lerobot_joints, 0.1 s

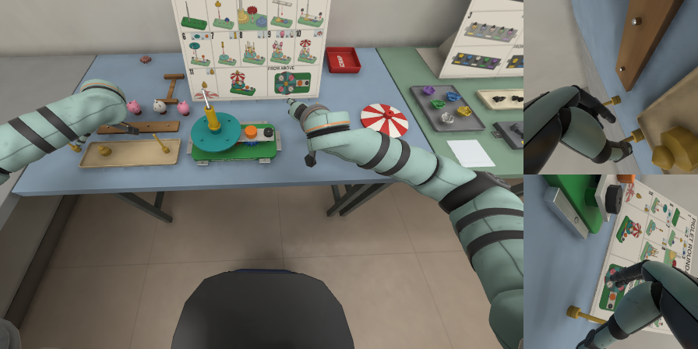R joints 63 43 -50 117 38 -97 37, 603 -117 58, 60 -47 -65, 66 75 6, 81, tips 13 -10 103, 20 89 104, 6 90 105. L joints 60 72 -50 95 77 -140 97, 534 508 40, -46 65 -60, -83 -56 2, 20, tips 13 -17 105, 13 -62 105, 6 -36 62. Torso joints 134. Base. Head 1 46. Camera 214 2 439, 47 1 -88, 2 -100 0
{"right_j1.pos": 63.4, "right_j2.pos": 43.5, "right_j3.pos": -49.6, "right_j4.pos": 117.1, "right_j5.pos": 37.8, "right_j6.pos": -96.7, "right_j7.pos": 37.5, "right_grip.pos": 100, "right_thumb_x.pos": 12.5, "right_thumb_y.pos": -10.2, "right_thumb_z.pos": 103.3, "right_index_x.pos": 19.7, "right_index_y.pos": 89.3, "right_index_z.pos": 104.2, "right_middle_x.pos": 5.6, "right_middle_y.pos": 89.6, "right_middle_z.pos": 105.4, "left_j1.pos": 59.8, "left_j2.pos": 71.8, "left_j3.pos": -49.5, "left_j4.pos": 95.0, "left_j5.pos": 77.5, "left_j6.pos": -139.8, "left_j7.pos": 97.0, "left_grip.pos": 24, "left_thumb_x.pos": 12.8, "left_thumb_y.pos": -16.9, "left_thumb_z.pos": 104.6, "left_index_x.pos": 12.7, "left_index_y.pos": -61.6, "left_index_z.pos": 105.5, "left_middle_x.pos": 5.7, "left_middle_y.pos": -36.5, "left_middle_z.pos": 61.8, "t1.pos": 134.0, "forward.pos": 0.0, "left.pos": 0.0, "turn_left.pos": 0.0, "pan.pos": 1.0, "tilt.pos": 46.0}

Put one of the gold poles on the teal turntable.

{"right_j1.pos": 63.4, "right_j2.pos": 43.5, "right_j3.pos": -49.6, "right_j4.pos": 117.1, "right_j5.pos": 37.8, "right_j6.pos": -96.8, "right_j7.pos": 37.5, "right_grip.pos": 100, "right_thumb_x.pos": 12.7, "right_thumb_y.pos": -10.3, "right_thumb_z.pos": 103.4, "right_index_x.pos": 19.0, "right_index_y.pos": 89.5, "right_index_z.pos": 104.3, "right_middle_x.pos": 5.6, "right_middle_y.pos": 89.8, "right_middle_z.pos": 105.4, "left_j1.pos": 59.7, "left_j2.pos": 75.9, "left_j3.pos": -44.9, "left_j4.pos": 98.1, "left_j5.pos": 81.2, "left_j6.pos": -135.6, "left_j7.pos": 96.7, "left_grip.pos": 24, "left_thumb_x.pos": 13.0, "left_thumb_y.pos": -16.8, "left_thumb_z.pos": 104.6, "left_index_x.pos": 12.6, "left_index_y.pos": -61.3, "left_index_z.pos": 105.4, "left_middle_x.pos": 5.7, "left_middle_y.pos": -36.5, "left_middle_z.pos": 61.9, "t1.pos": 134.1, "forward.pos": 0.0, "left.pos": -0.1, "turn_left.pos": 0.0, "pan.pos": 1.0, "tilt.pos": 46.0}
